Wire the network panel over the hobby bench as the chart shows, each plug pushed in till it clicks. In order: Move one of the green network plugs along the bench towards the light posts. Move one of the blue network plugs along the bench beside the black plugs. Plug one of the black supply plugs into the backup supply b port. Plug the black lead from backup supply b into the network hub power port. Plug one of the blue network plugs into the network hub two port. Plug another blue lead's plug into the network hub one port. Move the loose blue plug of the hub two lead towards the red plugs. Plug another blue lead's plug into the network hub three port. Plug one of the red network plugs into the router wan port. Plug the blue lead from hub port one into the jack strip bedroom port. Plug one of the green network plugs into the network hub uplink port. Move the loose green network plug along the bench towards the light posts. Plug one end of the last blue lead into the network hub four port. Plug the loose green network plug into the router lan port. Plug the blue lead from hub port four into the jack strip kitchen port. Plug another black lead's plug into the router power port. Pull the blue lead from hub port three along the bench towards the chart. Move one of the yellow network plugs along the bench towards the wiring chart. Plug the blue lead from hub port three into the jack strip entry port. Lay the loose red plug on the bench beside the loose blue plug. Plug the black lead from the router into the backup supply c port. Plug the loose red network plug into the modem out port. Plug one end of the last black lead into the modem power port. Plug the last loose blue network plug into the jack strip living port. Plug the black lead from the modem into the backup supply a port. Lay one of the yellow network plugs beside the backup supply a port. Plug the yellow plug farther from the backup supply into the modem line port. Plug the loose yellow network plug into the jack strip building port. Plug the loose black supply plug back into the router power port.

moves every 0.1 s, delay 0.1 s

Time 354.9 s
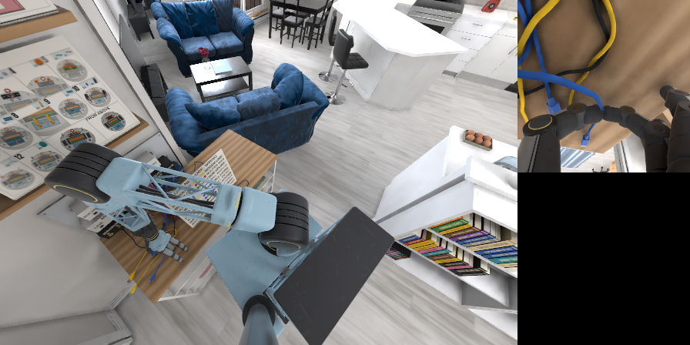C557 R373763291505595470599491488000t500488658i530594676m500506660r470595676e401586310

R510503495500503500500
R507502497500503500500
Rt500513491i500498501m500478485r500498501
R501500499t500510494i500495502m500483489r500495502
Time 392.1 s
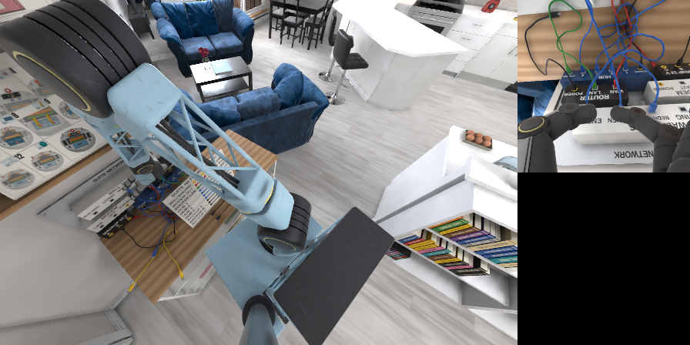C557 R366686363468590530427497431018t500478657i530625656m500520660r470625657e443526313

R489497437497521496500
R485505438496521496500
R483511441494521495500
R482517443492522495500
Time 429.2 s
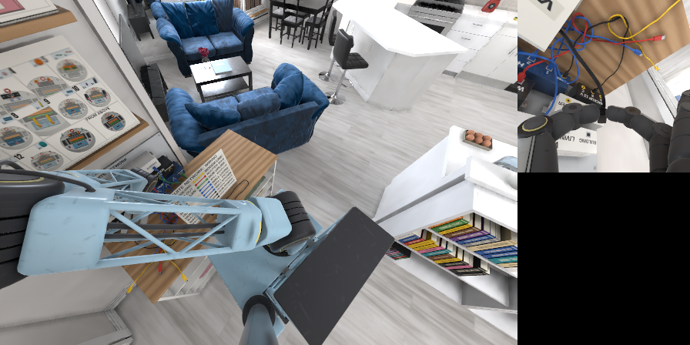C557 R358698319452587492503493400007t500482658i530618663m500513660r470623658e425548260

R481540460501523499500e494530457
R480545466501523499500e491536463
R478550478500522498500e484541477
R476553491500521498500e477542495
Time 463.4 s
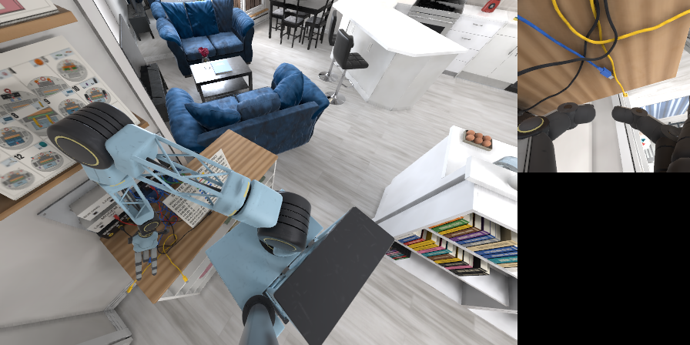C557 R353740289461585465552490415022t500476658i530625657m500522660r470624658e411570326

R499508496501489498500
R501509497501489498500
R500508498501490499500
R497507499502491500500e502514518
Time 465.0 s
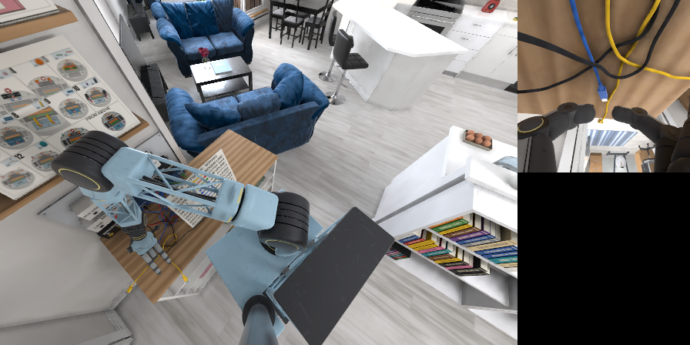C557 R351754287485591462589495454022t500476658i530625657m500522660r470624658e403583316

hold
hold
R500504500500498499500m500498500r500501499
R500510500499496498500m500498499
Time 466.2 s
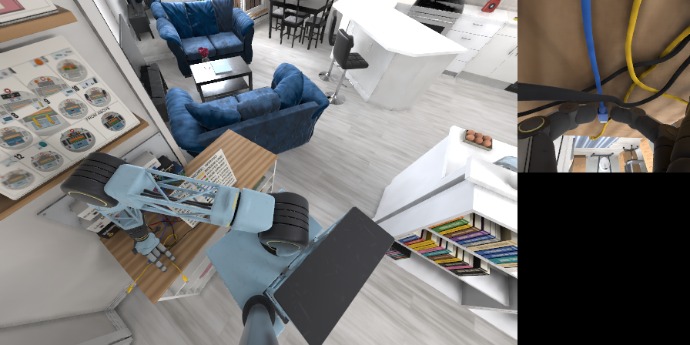C557 R350766286494591458593490465018t500478657i530625657m500519660r470624657e398597311

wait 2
R502502500
R503502501
Rt500499502
hold
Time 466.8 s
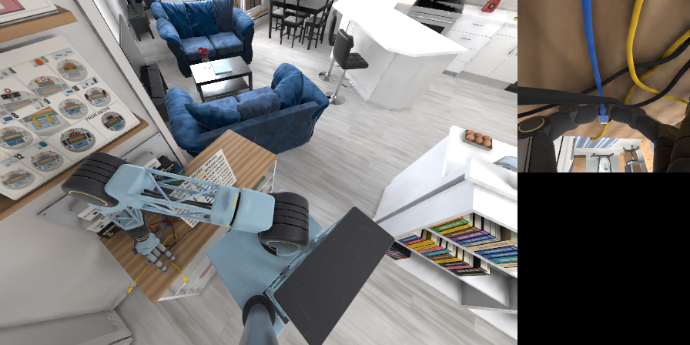C557 R351767287494591459593491465018t500478657i530625657m500519660r470625657e398597312

hold
Rt500503501m500497500
R502503500t500504501m500495501
Rm500495500
Rt500503501m500495500
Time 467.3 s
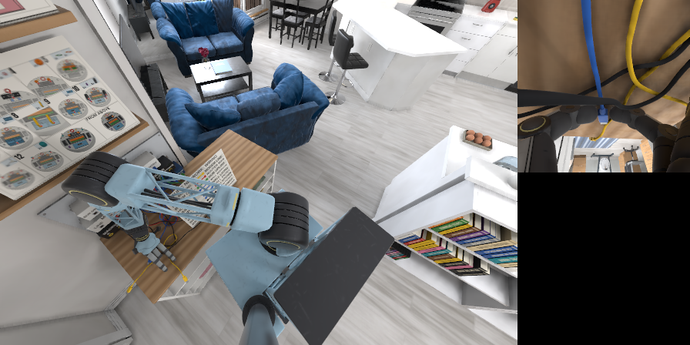C557 R351767287494591459593491465012t500481657i530625657m500516660r470625657e398597312

Rt500500501m500499500
Rt500504498i500498502m500491495r500497503
Rt500510494i500494505m500481488r500493506
Rt500514491i500492507m500475483r500493506
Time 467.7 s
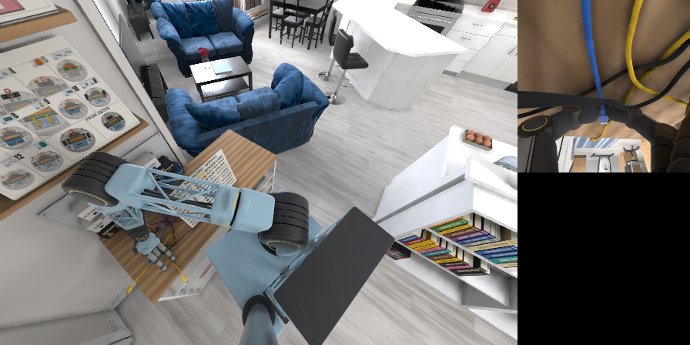C557 R351767287494591459593491465009t500482657i530624657m500514660r470624658e398597312

Ri500492506m500476484r500492506
R502501500t500516491i500492506m500475484r500492506
Ri500492506m500474483r500492506
R501502500i500492506r500492505
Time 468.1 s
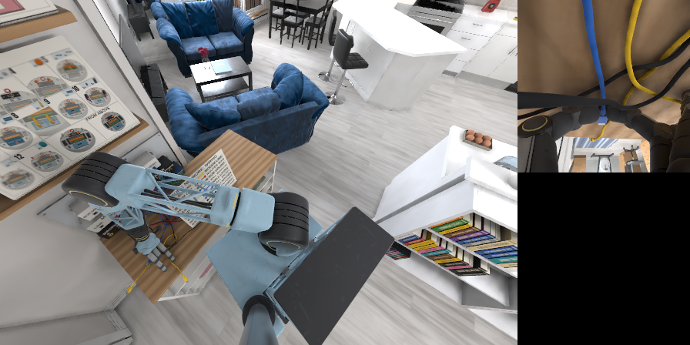C557 R351767287494591459593490465008t500482657i530617663m500513660r470614666e398597311

Ri500492506m500473483r500492505
Rr500492505
Rt500517490i500492506m500473482r500492505
hold
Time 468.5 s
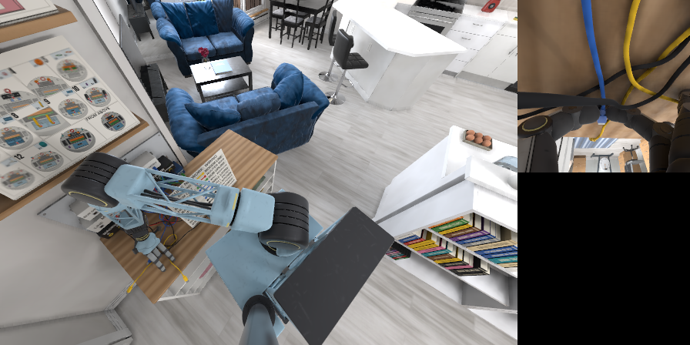C557 R351767287495591458593490465007t500482657i530615665m500513661r470604672e398597311

R500502499
R500500499
R500495499
R500489500
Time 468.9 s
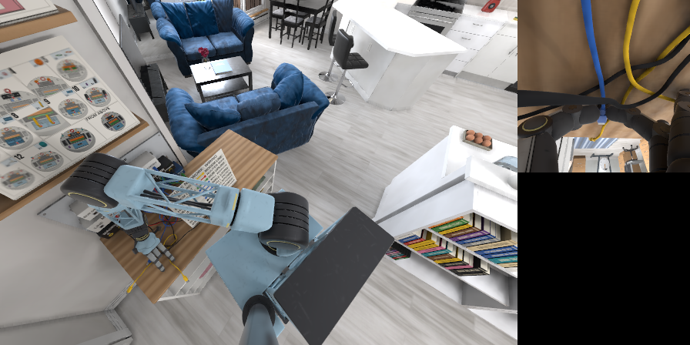C557 R351766287495591458593489465007t500482658i530613667m500513661r470600675e398596310

R500483500
R500479500t500515492i500498501m500477485r500498500
R501483500t500511494i500497502m500482489r500497501
R500491500t500509496m500486492r500496501
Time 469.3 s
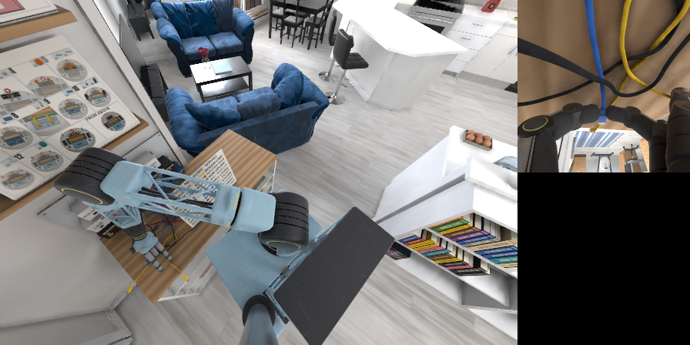C557 R351759287494591458593490465007t500483658i530607671m500513661r470598675e400589310

Rr500495502
Ri500501499
hold
Ri500506496r500515492
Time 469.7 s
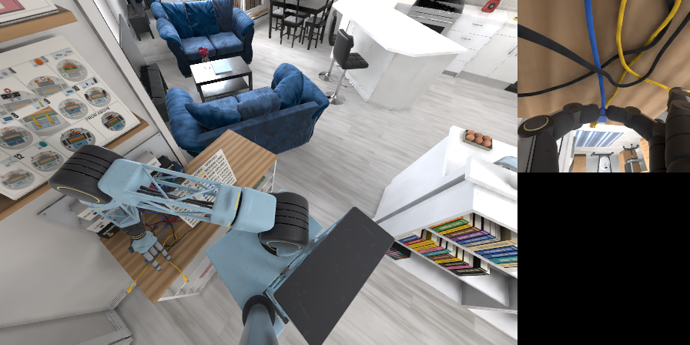C557 R351758287494591458593490465007t500483659i530605672m500513661r470593677e400588310

Ri500506496
Ri500506496r500516491
Ri500506495r500515490
Ri500508494r500515489
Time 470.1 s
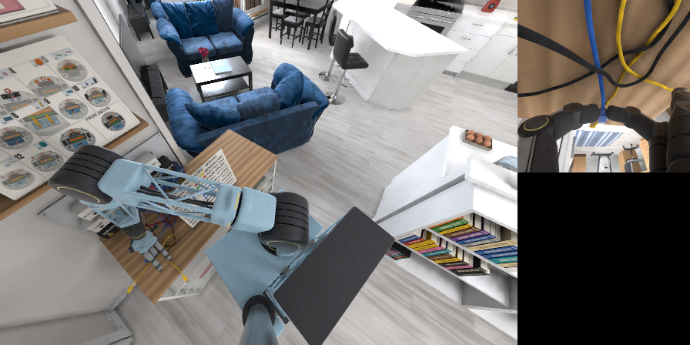C557 R351758287494591458593490465007t500483659i530610669m500513661r470610668e400588310

Ri500510492r500513490
Ri500512490r500509492
Ri500510491
hold
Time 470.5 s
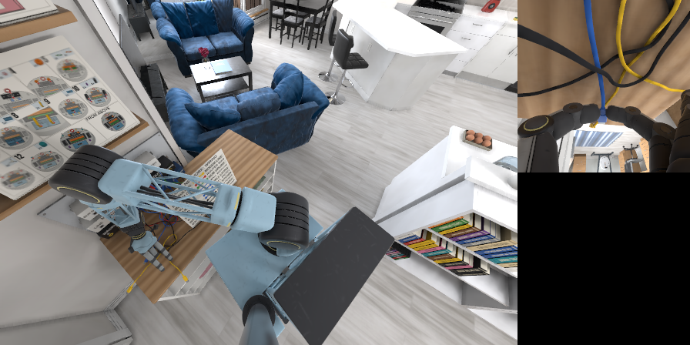C557 R351758287494591458593490465007t500483659i530622660m500513661r470624657e400588310

hold
R500499498
R499498496
R498496491499499501500
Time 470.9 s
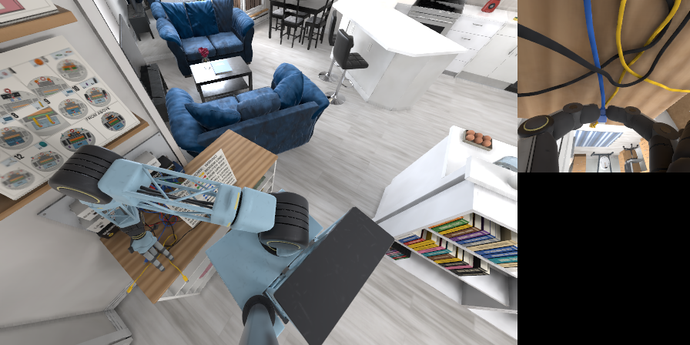C557 R351758286494591458593490465007t500483659i530626655m500513661r470626655e400588309

R497495487497499501500
R497493484496498501500
R496491481496498502500
R495490478496498502500
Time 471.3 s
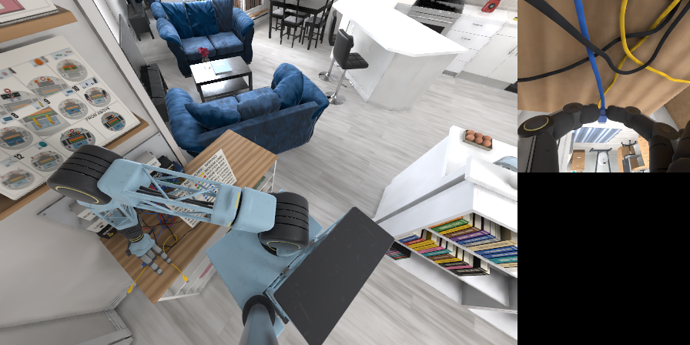C557 R350755280494589455594490468007t500483659i530626655m500513661r470626655e401587310

R495489477495498502500
R495489477495498502500
R495489478495499502500
R496488479495499502500
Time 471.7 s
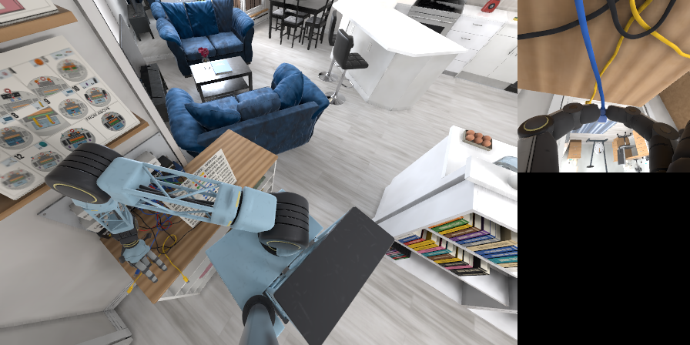C557 R347750270492585449595491471007t500483659i530626655m500513661r470626655e401586309

R496488479495499502500
R495488479495499501500
R495488478494499501500
R495487479495499502500
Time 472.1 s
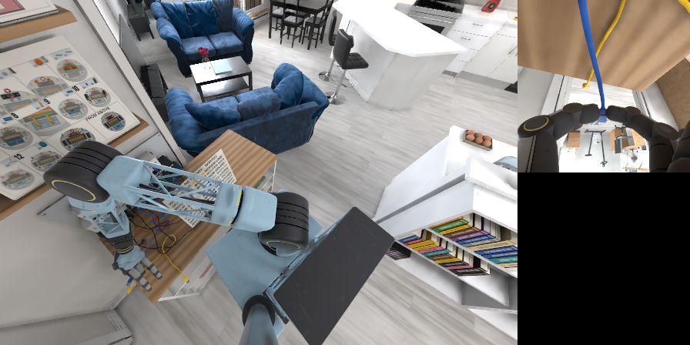C557 R345745261491581442596491473007t500483659i530626655m500513661r470626655e401585310

R495487481495500502500e502498507
R496487481495500502500e501499506
R496489483495500502500e501499504
R497490485496500501500e501499503
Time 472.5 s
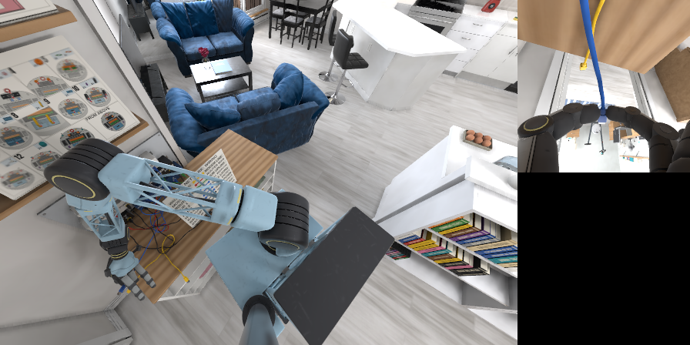C557 R343740252489577437596492474007t500483659i530626655m500513661r470626655e402584311

R498492489497500501500e501499503
R498494492e500500502
R499497495499500500500e500500501
hold
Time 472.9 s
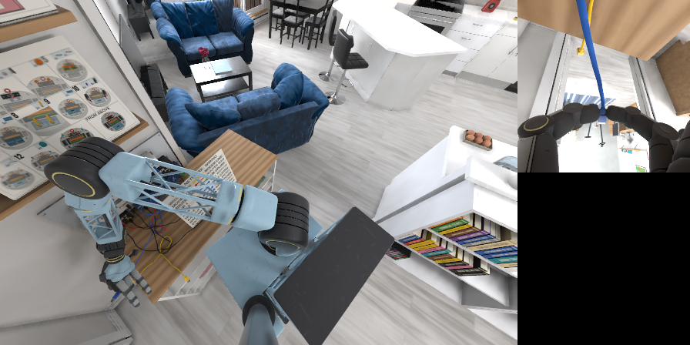C557 R342737248488574434596492474007t500483659i530626655m500513661r470626655e402584312

hold
hold
hold
R500499500
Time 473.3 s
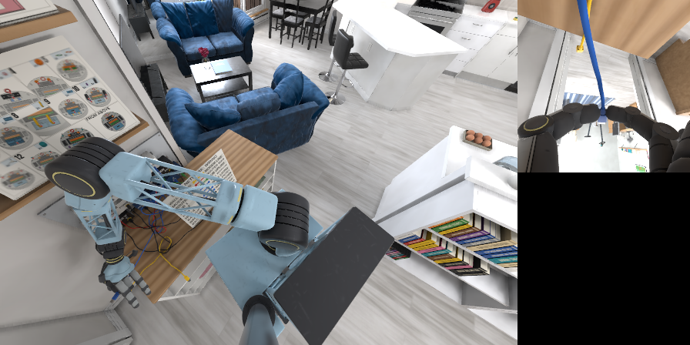C557 R342737247489574434596492474007t500483659i530626655m500513661r470626655e402584312

R500497502500501500500
R499493505501503500500
R499488510502507499500
R498482514502511498500
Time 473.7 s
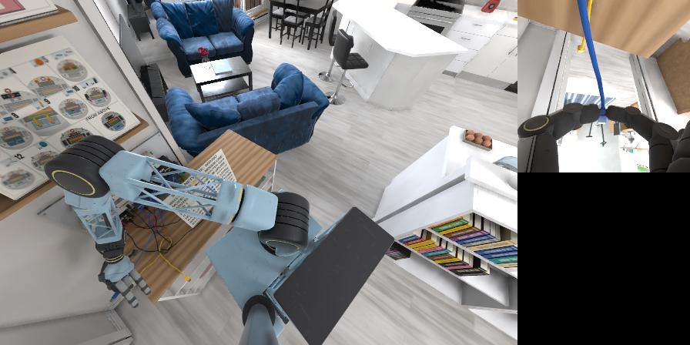C557 R342735249487575435595492471007t500483659i530626655m500513661r470626655e404580313

R497476520503515497500
R495472525504518497500
R495472529504520497500
R495473530504521496500
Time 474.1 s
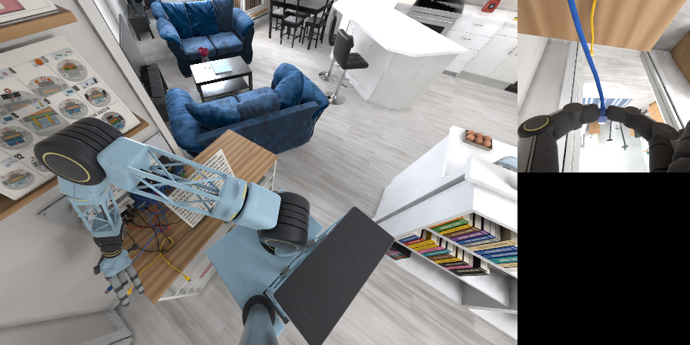C557 R339724259475578443585490448007t500483659i530626655m500513661r470626655e410567317

R495474532505521496500
R495475533505522496500
R495477534504523496500
R495479535503523496500e517477502
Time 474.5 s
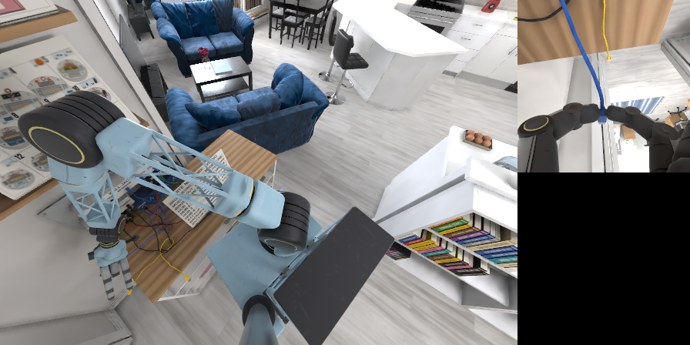C557 R337715271465583457566489426007t500483659i530626655m500513661r470626655e416556317

R495482535503524497500e515480502
R495484536503524497500e512481492
R496486537503524497500
R495488538503525497500
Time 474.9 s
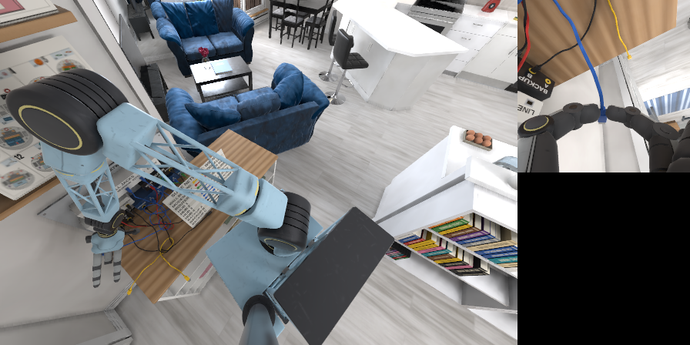C557 R335706289456587477531490405007t500483659i530626655m500513661r470626655e424545315

R495491539503525498500
R495492540503525499500
R494494539503525499500
R493495539503525500500
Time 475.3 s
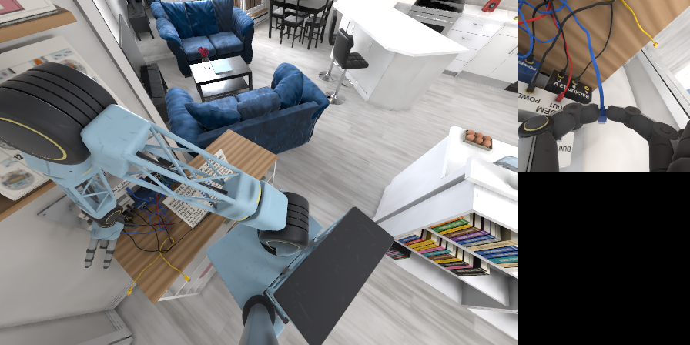C557 R333702307453588497493493401007t500483659i530626655m500513661r470626655e425542304

R492498542504524501500
R490500539504523501500
R488503536504520501500
R487505534504517501500
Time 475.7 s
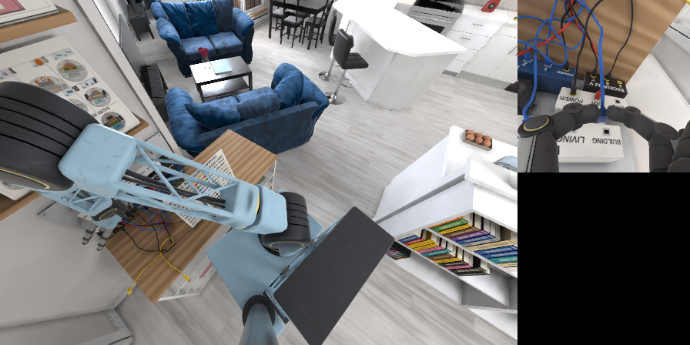C557 R329702325455588516459496409007t500483659i530626655m500513661r470626655e421545294

R487505527503512501500
R488505518502508501500
R491504513502505501500
R494503508
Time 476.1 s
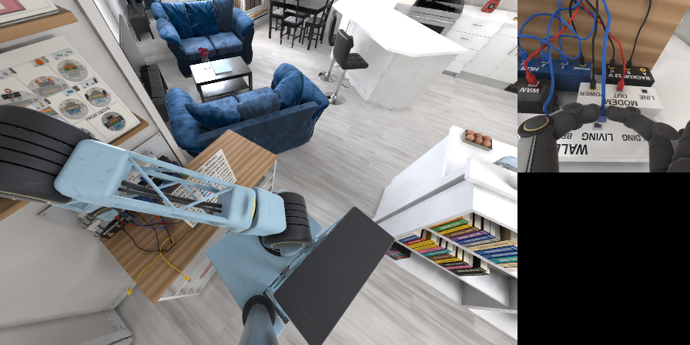C557 R324704335458587526444498417007t500483659i530626655m500513661r470626655e417551292

R497501502501501500500
hold
hold
hold
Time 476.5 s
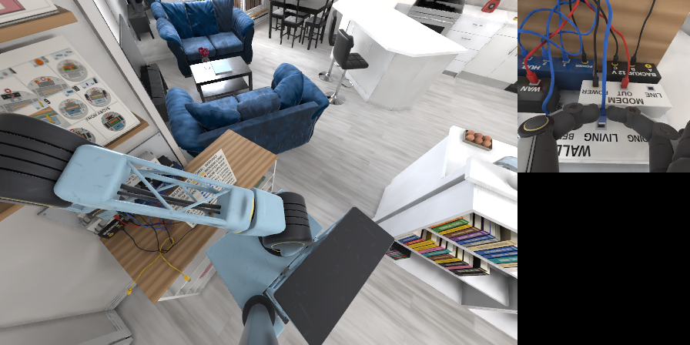C557 R323704336458586528443499418007t500483659i530626655m500513661r470626655e416552291

hold
R499499502
R497499503
R496499504
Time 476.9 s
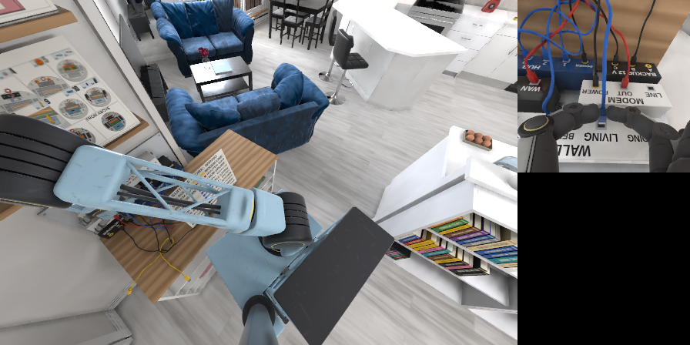C557 R323704337458586528443499418007t500483659i530626655m500513661r470626655e416552292

R496500504
R496500504
R496500503
R496499503499499501500
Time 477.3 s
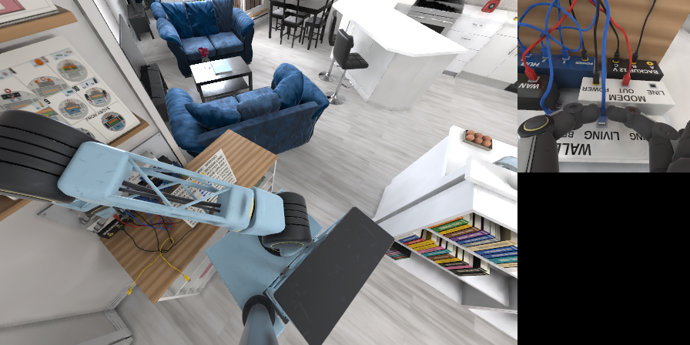C557 R321704339458586528443499418007t500483659i530626655m500513661r470626655e416553295

R496499503498497502500
R496499504498495502500
R495500504498496501500
R494500504498497501500
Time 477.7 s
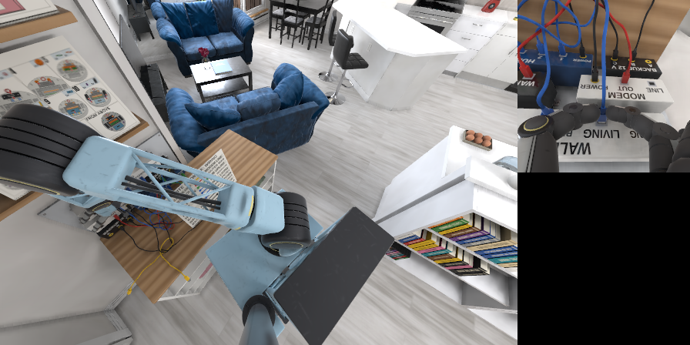C557 R319704339456586525446496416007t500483659i530626655m500513661r470626655e416552298

R494499504
R493499504
R492500504500500500500
R493501505
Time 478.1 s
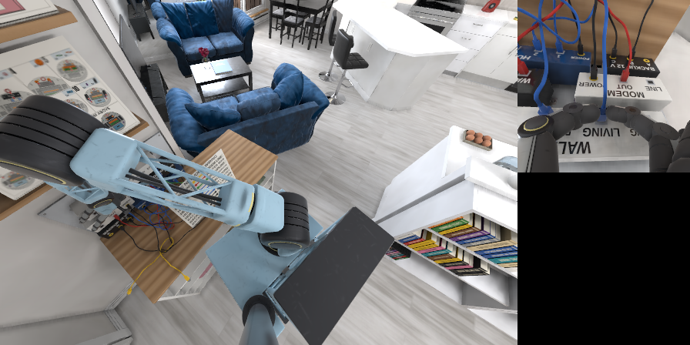C557 R317704341454586522448495415007t500483659i530626655m500513661r470626655e416553304

hold
hold
R498500501t500505497m500491495
R502499499t500501500m500498500
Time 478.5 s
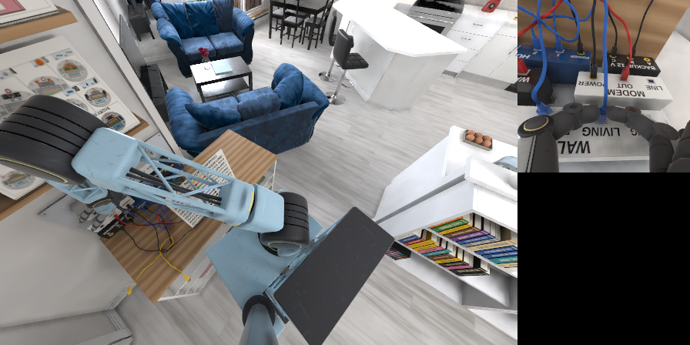C557 R317704341454586523448495415007t500483658i530626655m500513661r470626655e416553303

R505497497t500499500m500501500
R508494494500501499500
R515490488500504497500t500498500m500501500
R521487480499507495500t500497500m500504500
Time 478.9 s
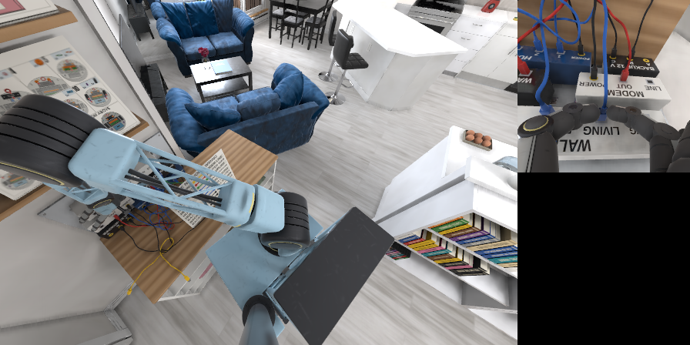C557 R319703339455586523447495415008t500482658i530626655m500514661r470626655e417551301

R528485471498511495500t500496499i500499501m500505499r500499501e516479491
R533486465497515494500t500498499m500504499e517479483
R535492461497519494500e512485473
R535500461498523494500i500499501r500499501
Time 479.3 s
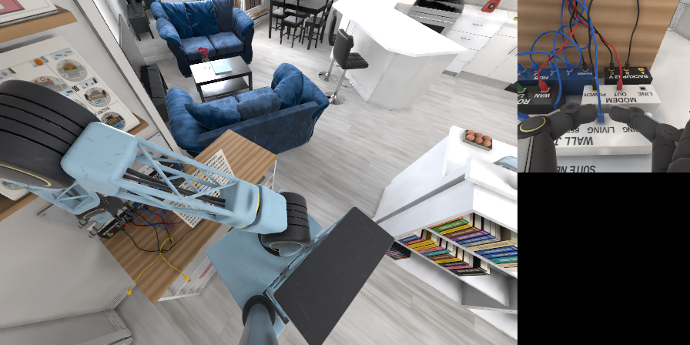C557 R333696326466590527432497427016t500479658i530626656m500518660r470625656e425541292

R535508463498526495500
R535514467499527496500
R535520472499528497500
R534525476499529499500
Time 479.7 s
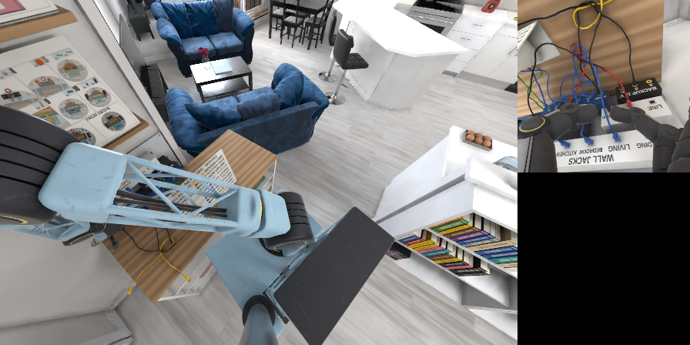C557 R348700311483593534409499458017t500479657i530625657m500519660r470625656e425542276

R533530480499529500500
R533532485500529501500
R533535492501528502500
R533537496501527503500
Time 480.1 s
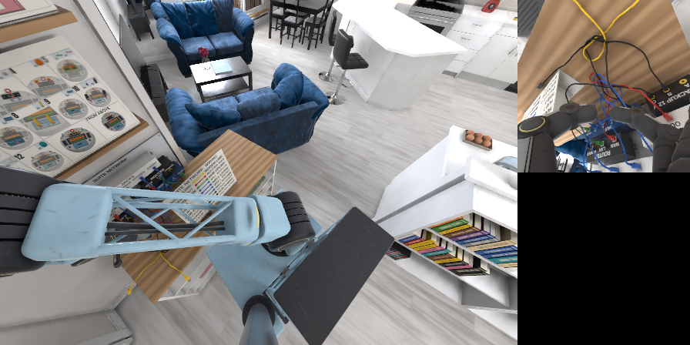C557 R363714303498593537400497501017t500479657i530625657m500519660r470625657e421551263

R532540502501526504500
R530541507501525504500
R529543513502523503500
R527543517502521502500
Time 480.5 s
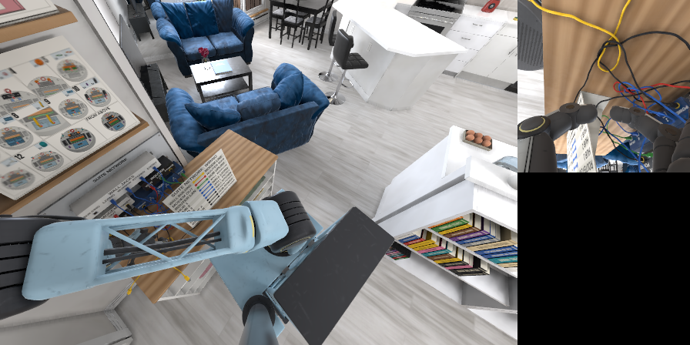C557 R377731305508592538408492539017t500479657i530625657m500519660r470625657e414565256

R524540519501518502500
R520536521500514501500
R515530520500510501500
R511524516500507501500
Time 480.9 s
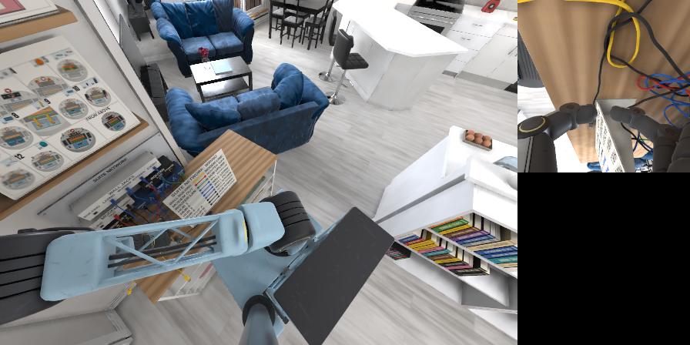C557 R386748313516592537421489561017t500479657i530625657m500519660r470625657e407579259

R507515511499504500500
R504508507499502500500
R502504504
hold
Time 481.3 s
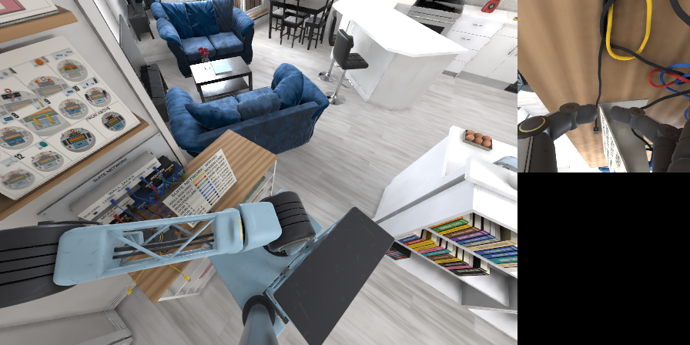C557 R389754317517592535425489565017t500479657i530625657m500519660r470625657e404582263

hold
hold
R501504501
R501510501
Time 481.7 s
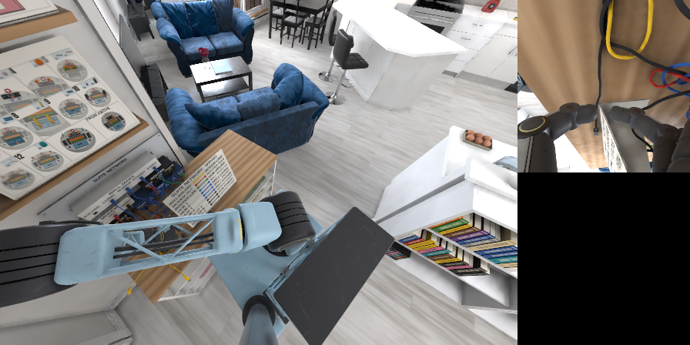C557 R389755318517592535425489565017t500479657i530625657m500519660r470625657e404583263

R502516502499500499500
R503520503
R503520503499500499500
R501517501499499499500
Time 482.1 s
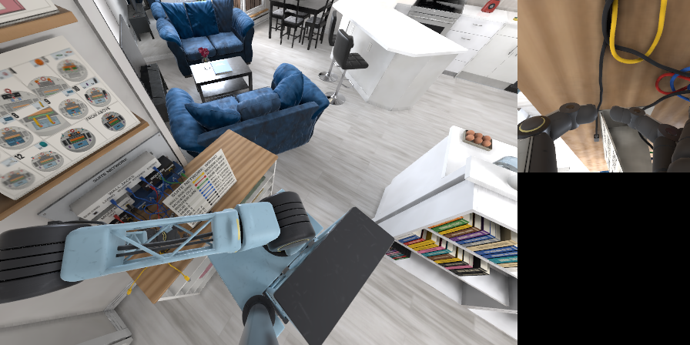C557 R390761318518592535425490565017t500479657i530625656m500519660r470625657e402588264

R501512501
R501508501i500498502
hold
Ri500496504
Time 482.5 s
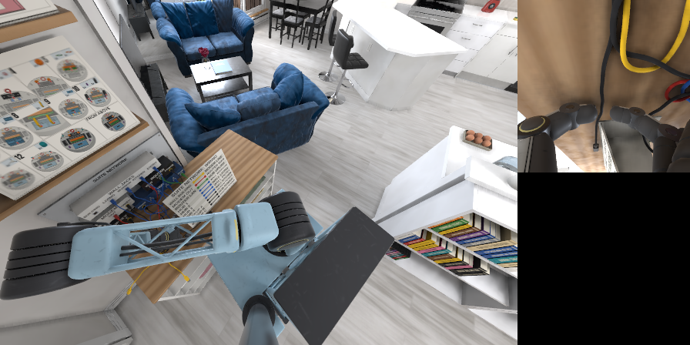C557 R390767319518592534424491565017t500479657i530628654m500519660r470625657e401593265

hold
Ri500495505
Rt500502501i500496504m500498500
R501502500499500499500t500505501i500497503m500495500
Rt500505500i500498502m500495500
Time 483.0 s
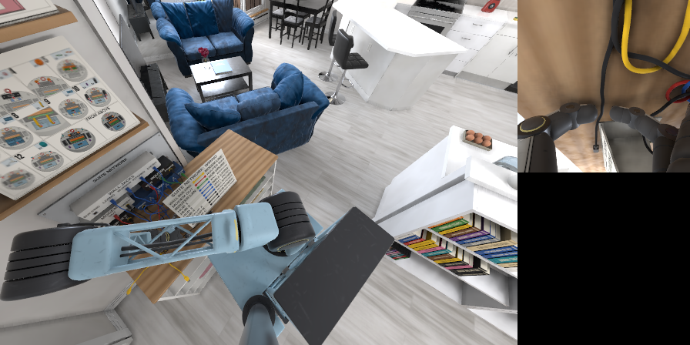C557 R390767319518592534424490565015t500480658i530627655m500518660r470625657e401593265

Rt500504500m500495500
R501501500t500503500m500495500
Rt500503501m500495500
R500502500t500503500m500495500
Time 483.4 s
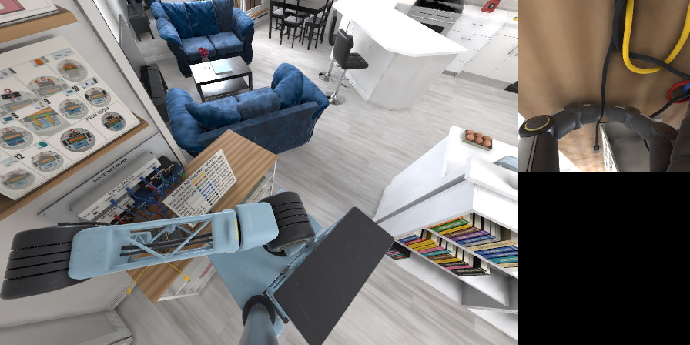C557 R390767319518592534424491565003t500485658i530627655m500511660r470625657e401593265

Rt500504500m500495500
R500501500t500504500m500495500
R500499500t500504500m500494499
R501497501t500504500m500495499
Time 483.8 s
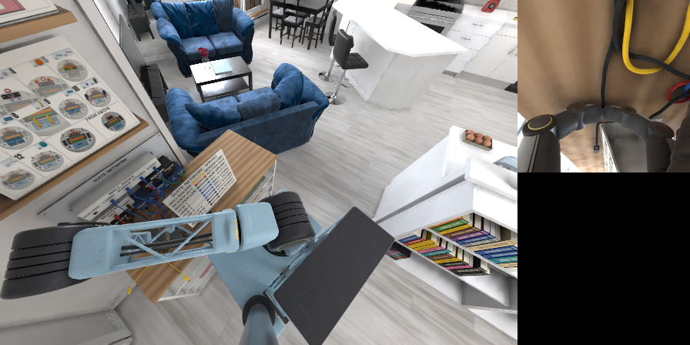C557 R390767319518592534424491565000t500488659i530627655m500507662r470625657e401593266

R501493501t500500499m500498498
R500490500t500504497i500496503m500492495r500498502
R500486500t500508495i500493506m500487491r500495504
R500484500t500510494i500493506m500483489r500493506
